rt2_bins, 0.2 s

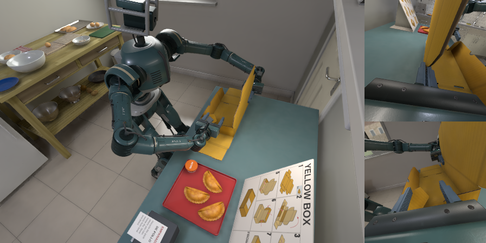R 458 -72 86, 3 99 -16, 100 -3 0, 70. L 574 145 65, -1 -96 -28, -100 2 -4, 2. Base. Camera 649 -699 755, -36 58 -73, 89 46 -7

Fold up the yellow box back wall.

0 143 127 123 129 128 128 107 128 128 128 128 128 128 252 128 128 128
